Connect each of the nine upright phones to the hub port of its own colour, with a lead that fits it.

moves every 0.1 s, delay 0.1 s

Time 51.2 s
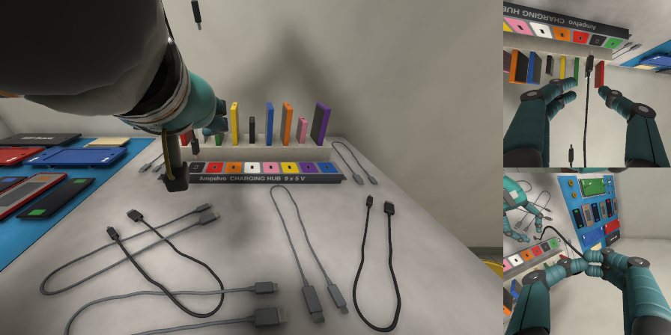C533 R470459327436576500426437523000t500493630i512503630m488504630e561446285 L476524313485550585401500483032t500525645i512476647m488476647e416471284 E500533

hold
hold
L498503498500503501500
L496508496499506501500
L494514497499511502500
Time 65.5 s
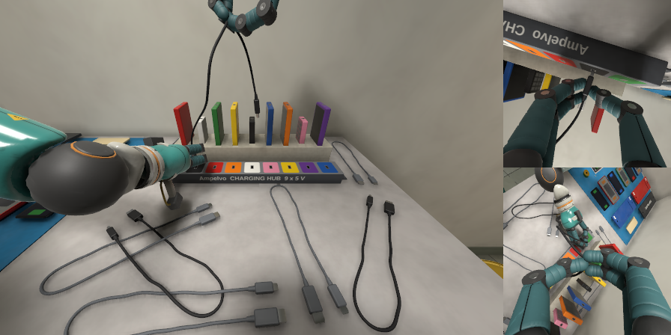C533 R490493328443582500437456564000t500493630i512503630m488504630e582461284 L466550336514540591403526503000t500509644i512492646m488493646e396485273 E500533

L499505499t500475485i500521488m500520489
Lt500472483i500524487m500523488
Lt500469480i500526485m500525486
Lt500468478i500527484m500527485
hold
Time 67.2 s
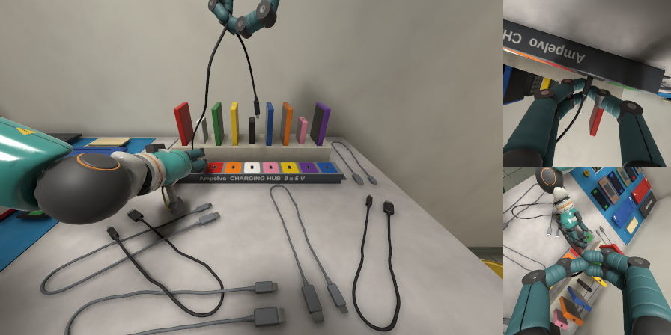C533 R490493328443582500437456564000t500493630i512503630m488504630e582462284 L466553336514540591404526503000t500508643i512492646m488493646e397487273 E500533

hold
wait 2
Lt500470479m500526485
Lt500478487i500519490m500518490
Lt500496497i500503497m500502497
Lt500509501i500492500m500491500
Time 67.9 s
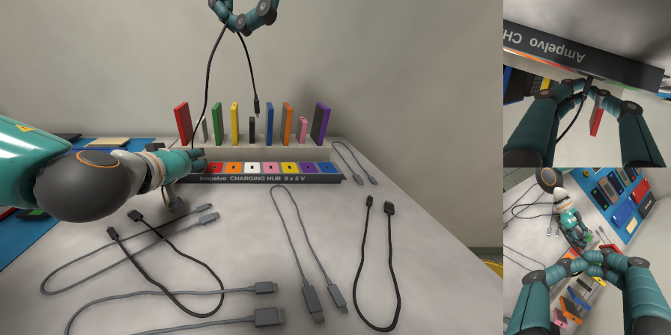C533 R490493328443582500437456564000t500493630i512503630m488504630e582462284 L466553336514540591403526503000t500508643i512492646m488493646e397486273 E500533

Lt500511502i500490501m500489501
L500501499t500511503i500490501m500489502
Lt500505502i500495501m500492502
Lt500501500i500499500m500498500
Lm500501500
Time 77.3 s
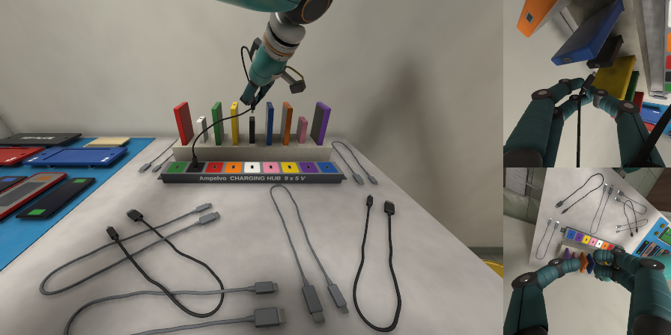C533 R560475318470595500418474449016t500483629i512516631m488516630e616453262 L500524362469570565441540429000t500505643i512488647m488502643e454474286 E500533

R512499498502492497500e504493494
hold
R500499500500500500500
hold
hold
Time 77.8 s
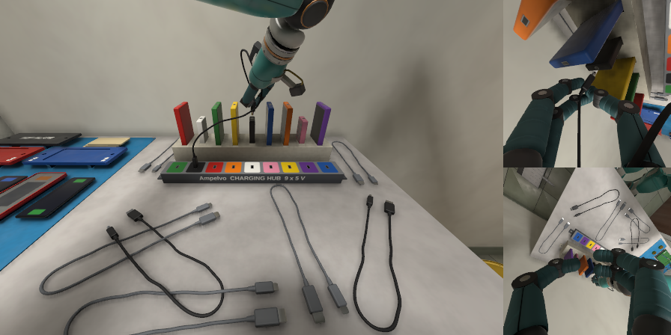C533 R567474317474597500426480436016t500483629i512516631m488516630e618450259 L500525362470569565441540430000t500505643i512488647m488502643e454474286 E500533

hold
hold
L498501500500500497500
L497501501500500494500
L496501501500500493500
L497502501501500494500
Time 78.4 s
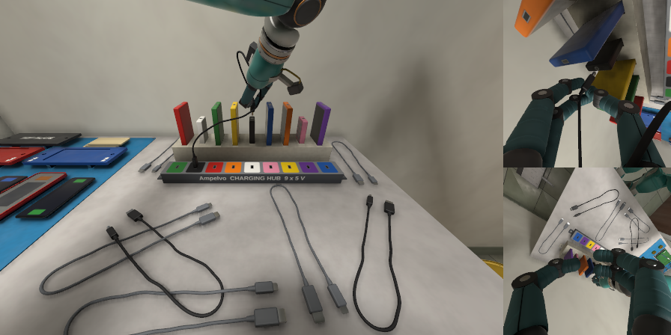C533 R567474317474597500425480436016t500483629i512516631m488516630e618450259 L500525362474571565444543430000t500505643i512488647m488502643e451475287 E500533

L498503501501500496500
L500504500
L500505500
L500505500
L499505500
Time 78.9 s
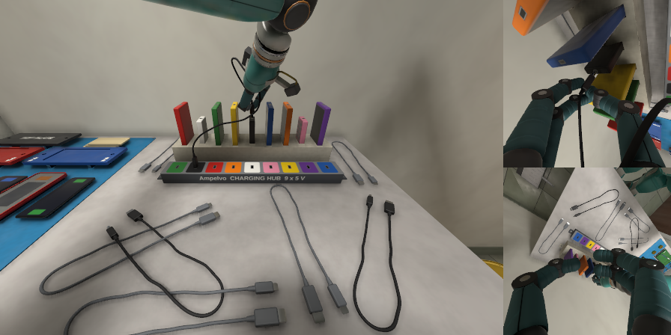C533 R567474317474597500425480436016t500483629i512516631m488516630e618450259 L499527362477572566446547430000t500505643i512488647m488502643e448476287 E500533

L499505500500500499500
hold
hold
hold
hold
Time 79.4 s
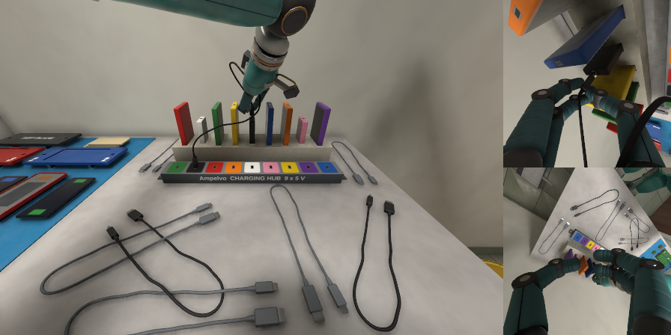C533 R567474317474597500425480436016t500483629i512516631m488516630e618450259 L499528362478572566446547430000t500505643i512488647m488502643e447477287 E500533

hold
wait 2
L499506499t500471479i500530484m500519487
R500500500 L498509498500500500500i500530483m500520487
L498511498500500499500t500470478
L498513498500500499500t500471479e496503499
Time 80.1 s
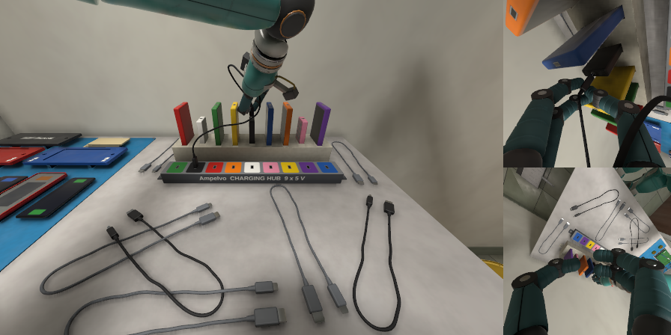C533 R567475317474597500425480436016t500483629i512516631m488516630e618450259 L498529362478571567447548431000t500504643i512487647m488503643e447478287 E500533

L497515498
L498515498499500499500
L498515498
L499512499
L500503501t500476483
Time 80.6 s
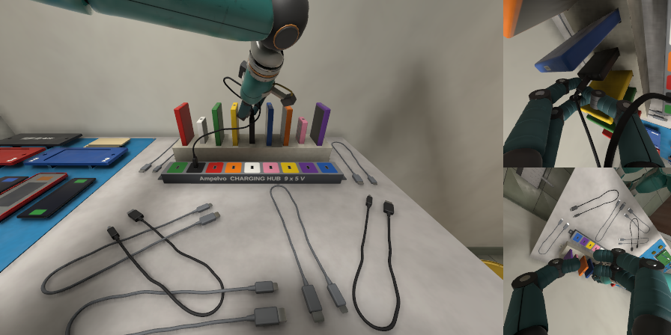C533 R567475317474597500425480436016t500483629i512516631m488516630e618451259 L498532362480571567448551431000t500500640i512484647m488503642e445479287 E500533

L501497501498500502500
L502497501
L501498501
hold
hold
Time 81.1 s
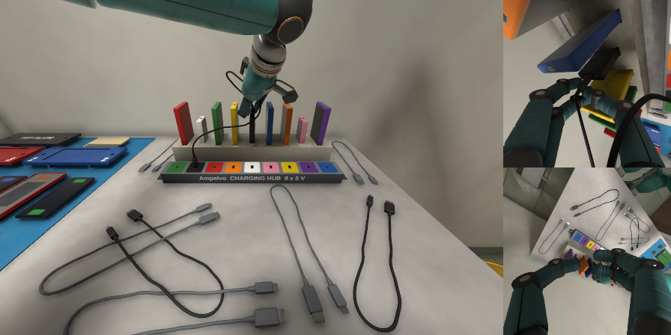C533 R567474317474597500425480436016t500483629i512516631m488516630e618450259 L498531362479572566447548430000t500501641i512485647m488504642e446478287 E500533

hold
hold
Lt500478484i500531484m500515490
Lt500496496i500515493m500498499
Lt500520503i500493498m500478503
Lt500530504i500484499m500471504
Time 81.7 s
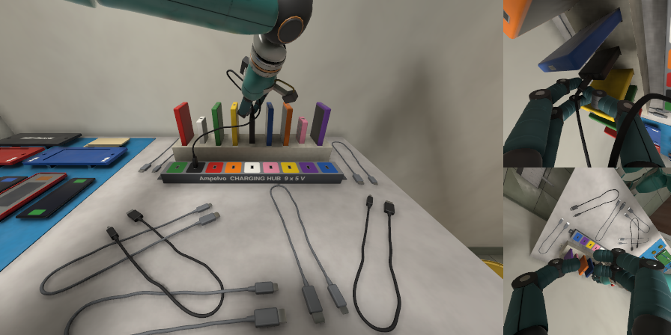C533 R567474317474597500425480436016t500483629i512516631m488516630e618450259 L498531362479572566447548430000t500503641i512485647m488502642e446478287 E500533

Lt500528505i500482500m500471505
Li500488501m500480502
Lm500490500
Li500499500
hold
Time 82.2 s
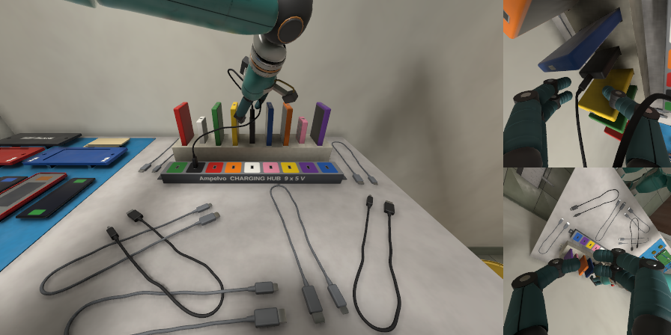C533 R567475317474597500425480436016t500483629i512516631m488516630e618450259 L498531362479572566447548430046t500532646i512469647m488469646e446478287 E500533

hold
L501497497
L502490492
L504481484500501500500
L505472472500502501500
L503468462500506503500
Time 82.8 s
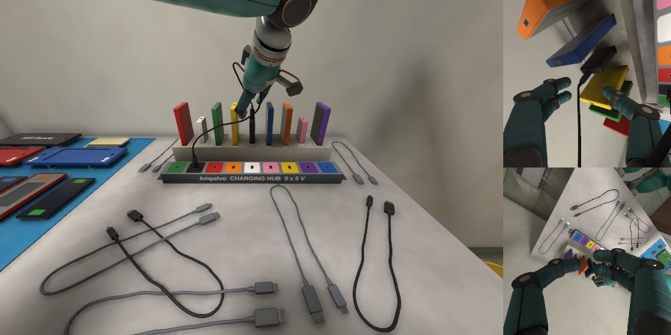C533 R567475317474597500425480436016t500483629i512516631m488516630e618450259 L500523355480572567446548431046t500532646i512469647m488469646e443474287 E500533

L498471456499514506500e472478501
L493478454498523511500
L488483455499532516500
L484487457500537519500
L480488459502538520500
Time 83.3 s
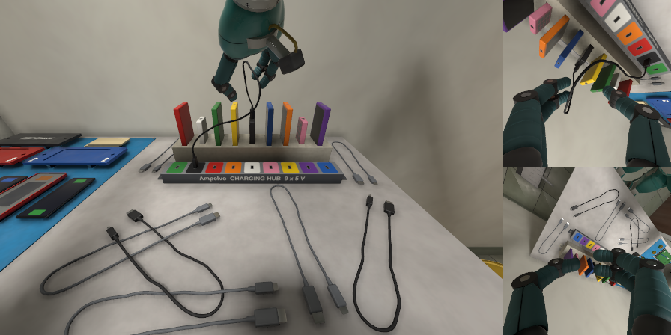C533 R567475317474597500425480436016t500483629i512516631m488516630e618450259 L497512333494570572416535459046t500532646i512469647m488469646e428465287 E500533

L475487464504537520500
L471485472506535519500e447472476
L471486481506530517500
L477489489505522513500
L486494495503513508500
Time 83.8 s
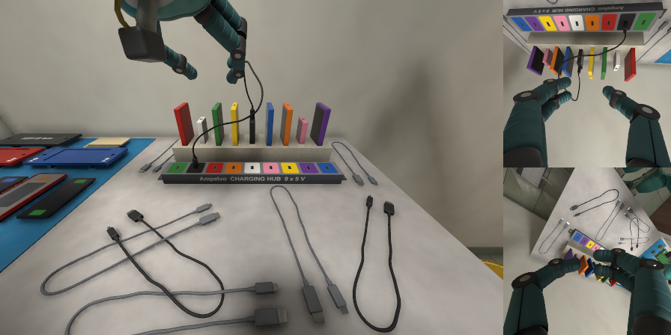C533 R567475317474597500425480436016t500483629i512516631m488516630e618450259 L483505318517564575402504519046t500532646i512469647m488469646e402453277 E500533

L494497499
L499499500
L501500500500500500500
hold
hold
hold
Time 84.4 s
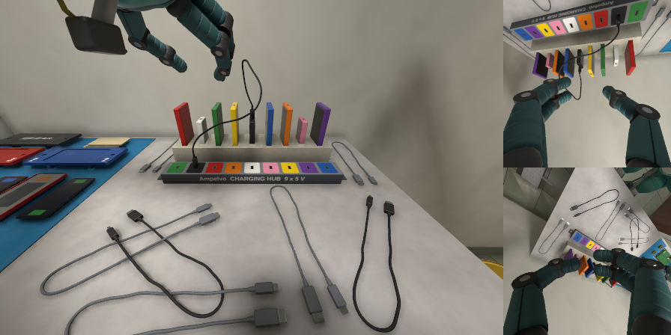C533 R567475317474597500425480436016t500483629i512516631m488516630e618450259 L481504317520564574404499527046t500532646i512469647m488469646e396450273 E500533

hold
L493501500499498500500
L484501500498495500500
L472501500497492500500
L463502500496489500500
L459503500495488500500
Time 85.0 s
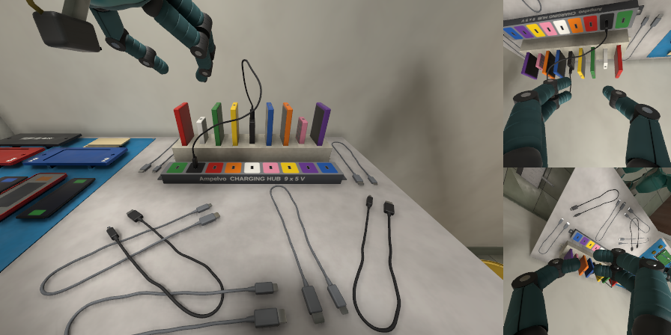C533 R567475317474597500425480436016t500483629i512516631m488516630e618450259 L472504318513566574402500518046t500532646i512469647m488469646e393450270 E500533

L460503500495488500500
L469502501497490500500
L480501501498493500500e492495491
L490501500
hold
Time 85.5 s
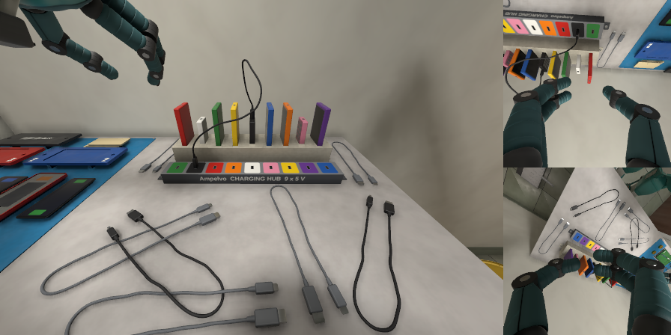C533 R567475317474597500425480436016t500483629i512516631m488516630e618450259 L456505318501571571400501501046t500532646i512469647m488469646e384448262 E500533

hold
hold
B500498500
B500492500
B501485501
B501477501
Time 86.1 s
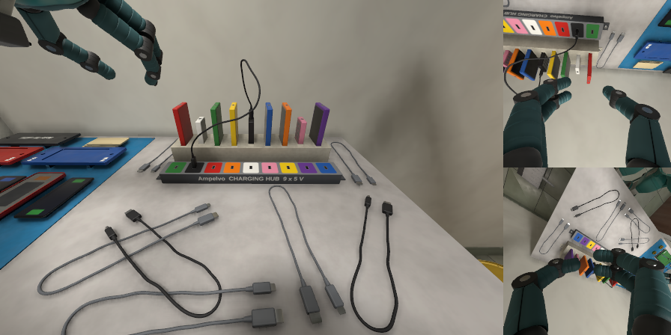C533 R567475317474597500425480436016t500483629i512516631m488516630e618450259 L456505318501571571400501501046t500532646i512469647m488469646e383448262 E500533

B502471501
B502468501
B501469501
B501471501
B501475501
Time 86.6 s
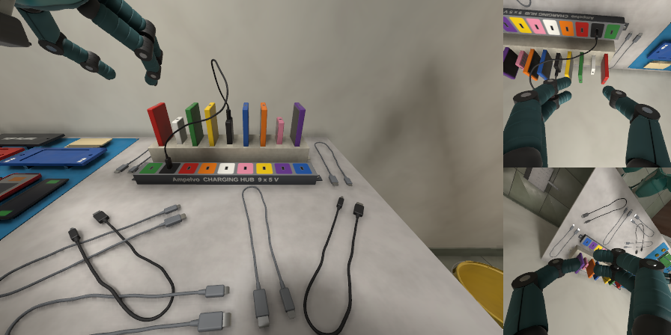C533 R567475317474597500425480436016t500483629i512516631m488516630e616450259 L456505318501571570400500501046t500532646i512469647m488469646e382448261 E500533

B501482501
B501490500
hold
L497501500500500500500
hold
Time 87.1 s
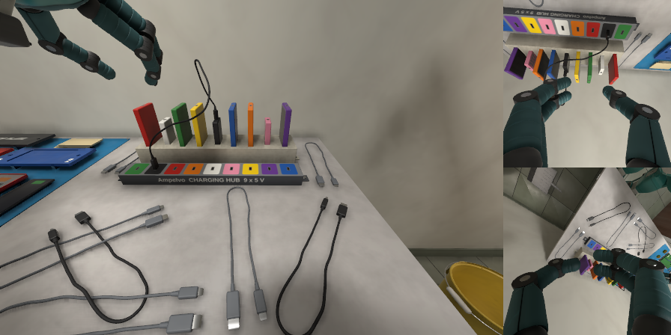C533 R567475317474597500425480436016t500483629i512516631m488516630e618450259 L456505318501571571400500501046t500532646i512469647m488469646e383448261 E500533

R500500500
hold
hold
hold
R495504497499503499500t500504500i500496500m500497500 L500499499t500496500i500503500m500503501
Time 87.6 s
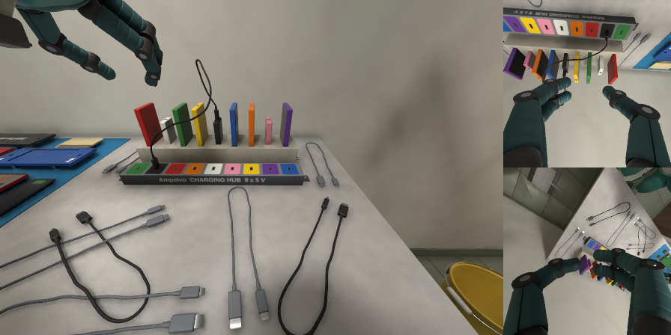C533 R567475317474597500425480436016t500483629i512516631m488516630e618450259 L456505318501571571400500501046t500532646i512469647m488469646e383448262 E500533

R489511493498506499500t500505500i500495500m500495500 L501499499t500495500i500505500m500504501
R480519487497511498500t500502500i500498500m500498500 Lt500494500i500505500m500505500
R472526482497515497500t500502499i500499499m500499499 L501500500i500505500m500505500
R465533478496519496500t500502500i500498500m500498500 Lt500491498i500506499m500507499
R460539475495523495500t500501499i500498499m500498499 Lt500499500i500502500m500503500
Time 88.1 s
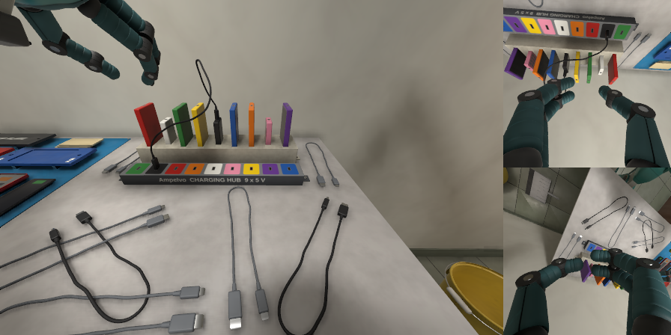C533 R557484310478598501414481452009t500487629i512512630m488513630e618452259 L456505317501571571400500501034t500526646i512475647m488474647e384448262 E500533

R458541473495524495500t500504497i500495498m500496498
R459542473496524496500t500501500i500499500m500499500 Lm500499500
R460542474496525496500t500503499i500498499m500498499e483510518
R461543476496525496500t500499501i500500501m500501501
R463546478497525496500t500499501i500502501m500501501
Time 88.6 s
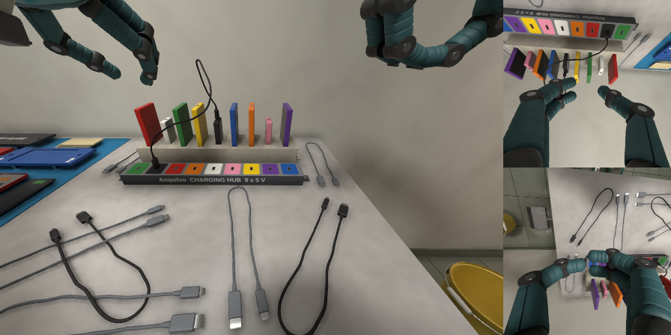C533 R535506296488599500401488495002t500490628i512509629m488510629e612458266 L456505317501571571400500501032t500525646i512476647m488476646e384448262 E500533

R466550479498525495500i500502501
R472553482498524495500t500499501
R477555486499524496500
R485559491499521497500
R490560495500517497500
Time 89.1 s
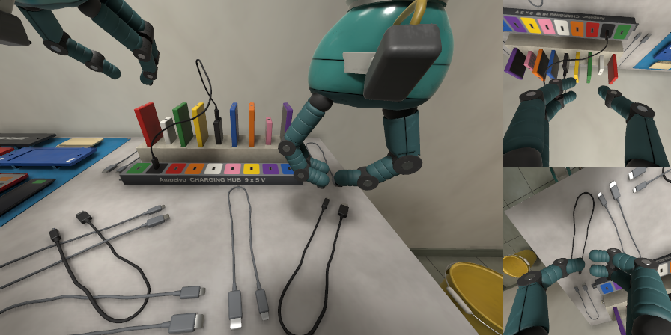C533 R520534286497600500408497538005t500488629i512511630m488511630e598471277 L456505317501571571400500501032t500525646i512476647m488476646e384448262 E500533

R495556497500512498500
R498547499500507499500
R500534500
R500522500e498509498
R500511500
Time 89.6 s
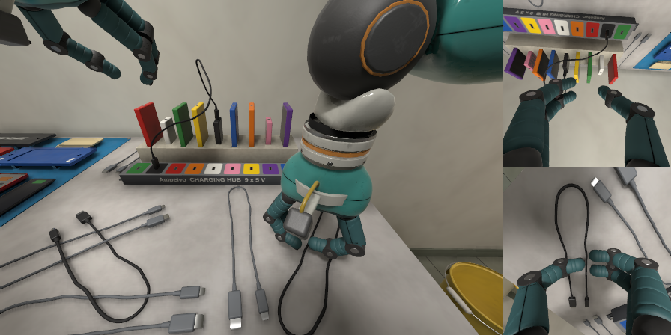C533 R518559285500600500415500552005t500488629i512511630m488511630e592487277 L456505317501571571400500501032t500525646i512476647m488476646e384448262 E500533

R500503500
hold
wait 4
R500501500
R500504500
R500506500501500500500
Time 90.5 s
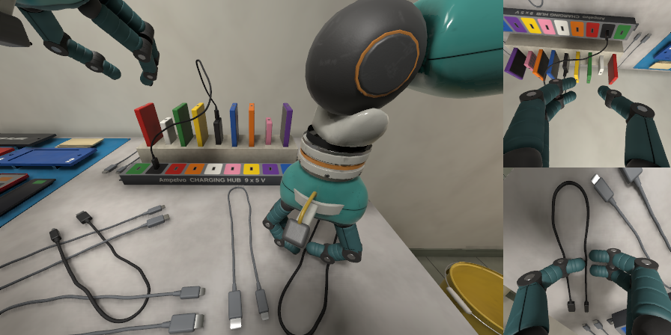C533 R518561285500600500414500552005t500488629i512511630m488511630e592488277 L456505317501571571400500501032t500525646i512476647m488476646e384448262 E500533

R500506500
R500505500
R501505500
R501506500
R500506500
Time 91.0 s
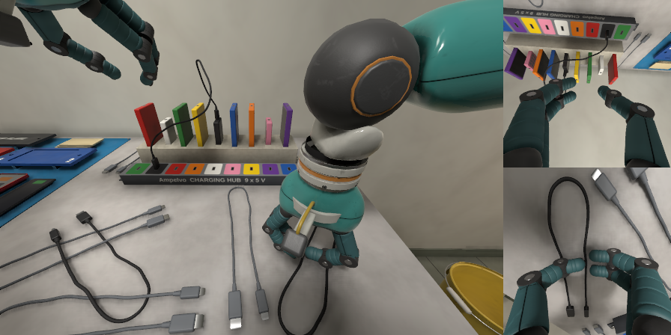C533 R518564285500600501414499552005t500488629i512511630m488511630e592490276 L456505317501571571400500501032t500525646i512476647m488476646e384448262 E500533

R500505500
R500505500
R500506500
R500506500
R500500500
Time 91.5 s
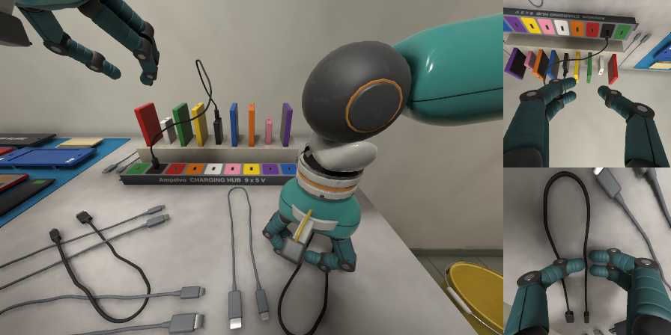C533 R518567285500600501414499552005t500488629i512510630m488510630e591491276 L456505317501571571400500501032t500525646i512476647m488476646e384448262 E500533

hold
Rt500499501i500501501m500500501
hold
Rt500500501
Ri500500501
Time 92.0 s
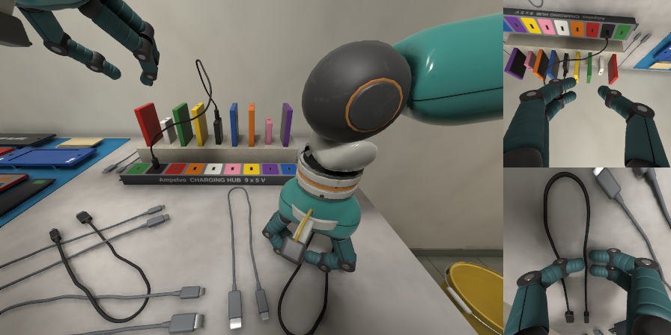C533 R518567285500600501414499552005t500488629i512511630m488510630e591491276 L456505317501571571400500501032t500525646i512476647m488476646e384448262 E500533

Rt500505501i500496501m500495501
Ri500495500m500495500
Rt500505500i500495500m500495500
Rt500504500i500495500m500494500
Rt500504500i500495500
Rt500500499i500494499m500494499
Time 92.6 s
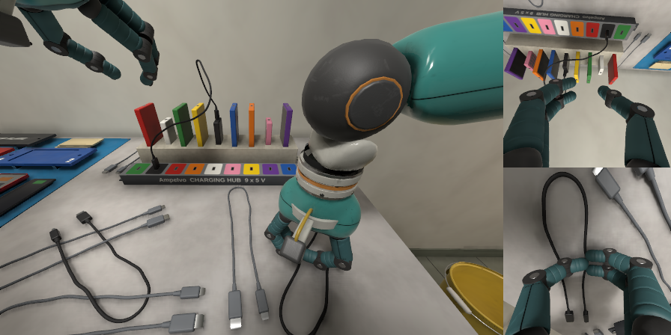C533 R518566285500600501414499552000t500493630i512506631m488505632e591491276 L456505317501571571400500501032t500525646i512476647m488476646e384448262 E500533

Rt500503498i500497498m500497498
Rt500506495i500495496m500495496
Rt500510494i500494495m500493495
hold
R500500500
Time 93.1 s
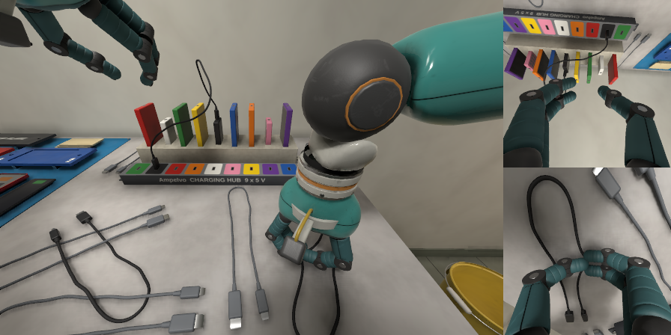C533 R518566285500600501414499552000t500493630i512504630m488503631e591491276 L456505317501571571400500501032t500525646i512476647m488476646e384448262 E500533

hold
hold
hold
R500493500
R500483500
R500469501500499501500
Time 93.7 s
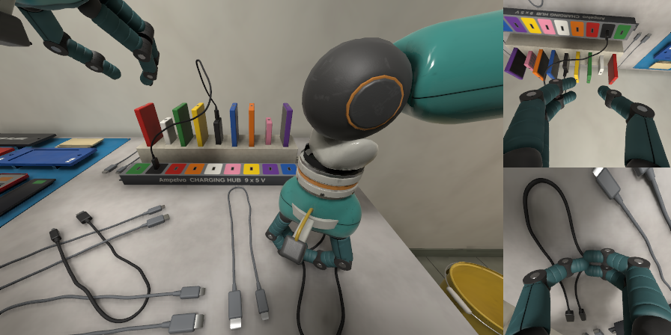C533 R518565285500600501414499552000t500494630i512504630m488504631e592491276 L456505317501571571400500501032t500525646i512476647m488476646e384448262 E500533

R500457503500498503500
R499447506500497506500
R499440509500496509500
R499437512500495511500
R498437516500494512500
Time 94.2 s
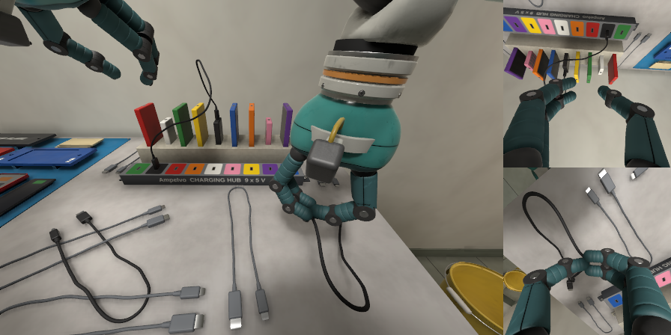C533 R518541288491600501413492548000t500494630i512503630m488504631e597478276 L456505317501571571400500501032t500525646i512476647m488476646e384448262 E500533

R497438519500494513500
R495439522501494513500e511476494
R493440523502494513500e505478496
R490441523502495513500e500482499
R484444522502495513500e493486504
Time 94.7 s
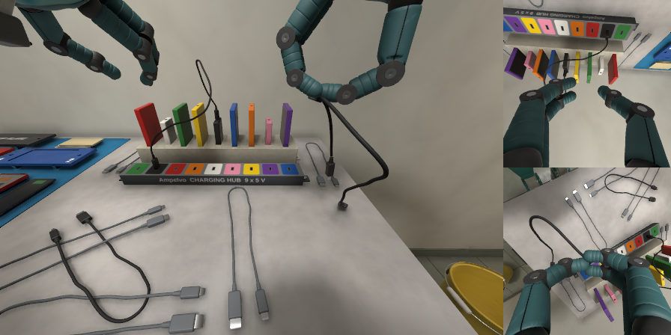C533 R515508298468595501413470538000t500494630i512503630m488504631e604465273 L456505317501571571400500501032t500525646i512476647m488476646e384448262 E500533

R477448522502495513500e486489509
R468454522502494514500e478492513
R461461521503495513500
R459472520503496512500
R462482519503496510500
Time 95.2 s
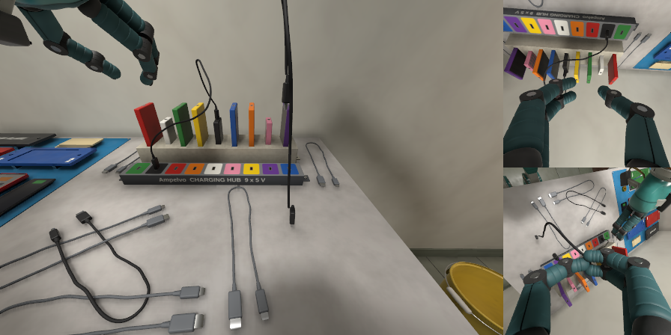C533 R501481310446584500419448528000t500494630i512503630m488504631e595459278 L456505317501571571400500501032t500525646i512476647m488476646e384448262 E500533

R472489517502498508500
R482491514502499505500
R491488511
R497485508 L502501500
R500483508500500501500 L509505498502502500500
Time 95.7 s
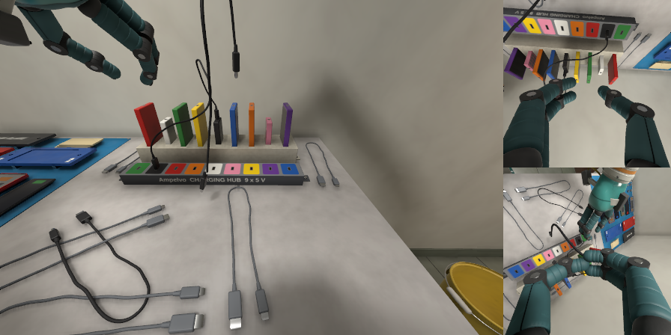C533 R487473319436577500425438523000t500494630i512503630m488504631e583458283 L456505317501571571400500501032t500525646i512476647m488476646e384448262 E500533

R501483509 L519512497504504499500
R500483509 L533521495508507499500
R500482509 L546528493511509499500
R500482509 L552532491513510499500
R501484508 L551531491513509499500e543540529
